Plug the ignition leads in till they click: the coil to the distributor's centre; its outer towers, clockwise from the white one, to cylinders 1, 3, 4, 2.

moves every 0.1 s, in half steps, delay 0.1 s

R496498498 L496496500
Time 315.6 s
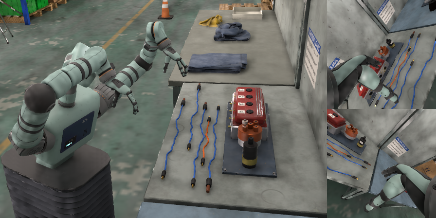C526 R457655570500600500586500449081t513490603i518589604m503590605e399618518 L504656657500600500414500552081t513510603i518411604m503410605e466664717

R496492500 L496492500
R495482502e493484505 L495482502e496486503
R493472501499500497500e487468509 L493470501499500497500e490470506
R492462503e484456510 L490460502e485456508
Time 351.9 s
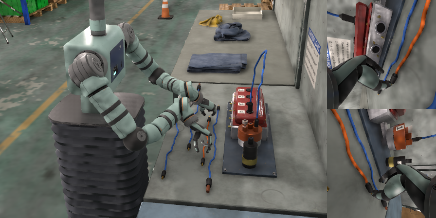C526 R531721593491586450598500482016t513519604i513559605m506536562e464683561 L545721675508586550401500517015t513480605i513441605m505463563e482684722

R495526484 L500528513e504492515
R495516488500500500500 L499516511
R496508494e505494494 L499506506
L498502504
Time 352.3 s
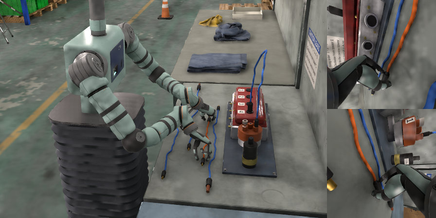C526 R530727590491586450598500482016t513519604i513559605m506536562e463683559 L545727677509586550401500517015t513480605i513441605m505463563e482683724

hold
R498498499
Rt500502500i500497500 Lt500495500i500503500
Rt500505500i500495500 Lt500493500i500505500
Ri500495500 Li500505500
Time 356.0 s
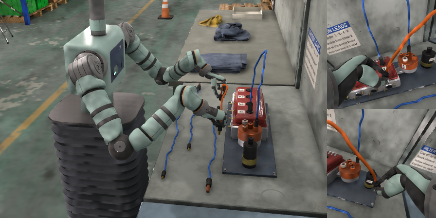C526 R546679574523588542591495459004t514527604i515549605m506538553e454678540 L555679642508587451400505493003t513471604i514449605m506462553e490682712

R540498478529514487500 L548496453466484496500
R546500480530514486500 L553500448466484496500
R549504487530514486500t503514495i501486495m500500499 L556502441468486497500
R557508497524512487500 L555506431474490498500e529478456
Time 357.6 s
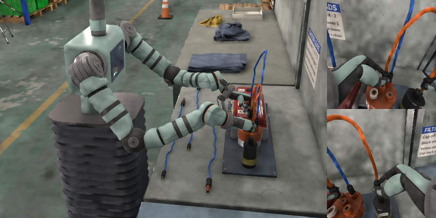C526 R575684577546561564581500442004t516527604i515550606m506538552e464680555 L580684607519561423403500475003t514471605i514449605m506462553e502672691

hold
R504502497 L502504501
R507508495 L504510500
R504506496 L503508499
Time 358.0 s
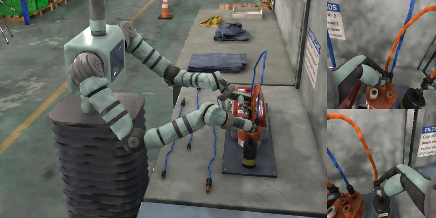C526 R575685576546561564581500442004t516527604i515549606m506538552e465679555 L581685607519561423403500475003t514471605i514449605m506462553e502672691

R500504500 L500504500
R497502501 L497502501
R496502503 L496502503
R496502503499500497500t499513496 L496504503498498499500
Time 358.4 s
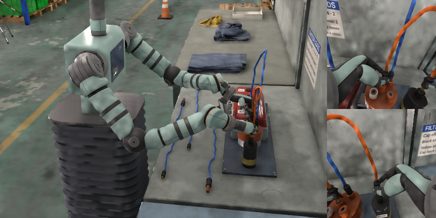C526 R576686576546561564581500442004t516527604i515549606m506538552e465680555 L581686606519561423403500475003t514471605i514449605m506462553e502672691

R496504503497500496500 L496504503499498497500
R494504504495500493500 L496504503497500496500
R494504504494500490500 L496506503496502496500
R496504503 L496506503497500496500
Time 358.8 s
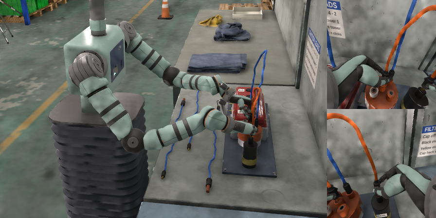C526 R575687576549561563581495442004t515527604i515549606m506538552e463681555 L581688607521559422403502475003t515471605i514449605m506462553e500673691

hold
R499502502498500499500 L500502500
Lt500485494
hold
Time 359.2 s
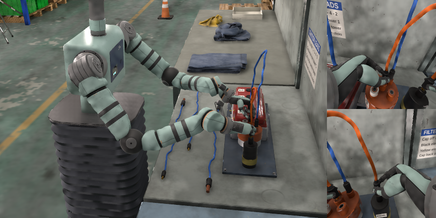C526 R575688576550561562581492442004t515527604i515549605m506538552e462681555 L580688607522558422403503475003t515471605i514448605m506462553e500674691

hold
R502502501502500505500t500517494i501482493 L498502499t500481493i503519493
R503504499504500509500t502527488i503473486m500500501 L499504497t501472487i504528486
R503508499t503530485i505470483 L499508497t502468484i504531483
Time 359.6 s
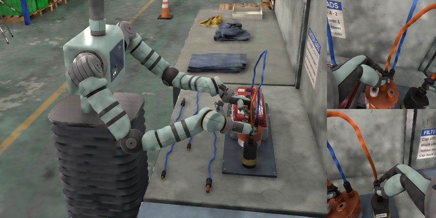C526 R575688576549561562581493442004t515527604i515549605m506538552e463681555 L580688607522558422403503475003t515471604i515448606m506462553e500674691

R501514503t502531485i506469482 L501512498t502468483i502531482
R500518504t502530485 L500516500
R498522504m500500499 L498518499
R498522504 L498522499
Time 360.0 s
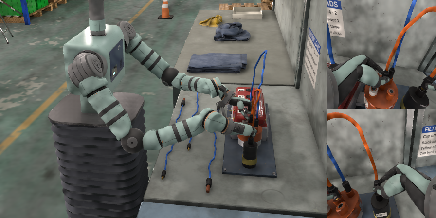C526 R576689576548561563581495442003t516528604i513549605m506537553e464681556 L581689607522558422403503475002t515470604i514449605m506462553e500674690

R499524502 L498524499
R501526503 L500524500
R501526503 L501520498
hold
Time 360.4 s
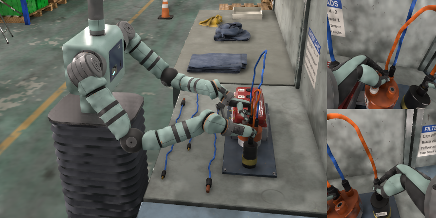C526 R576690576549560563581495442002t519529603i514550606m506537552e463681556 L580691607523558421403504475001t516469604i513448605m506462553e499674690

hold
hold
R500522504
R498524504
R497524505
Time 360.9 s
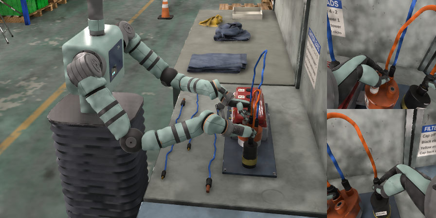C526 R575690576549560563581494442001t520530603i514550606m506537552e463681556 L580691607523558421403504475001t516469604i513448605m506462553e499674690

R497524505
L502518496503498504500
Rt497525487i507465480
hold
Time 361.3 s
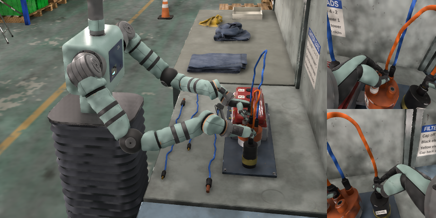C526 R575691576549560563581494442000t521532602i513552606m506537552e463682556 L580691607523558422403504474001t516469604i513448605m506462553e499674690

hold
R497522505499506506500t498532480i509459472
R496522507499512506500t499534478i510457469
R496524509500514504500
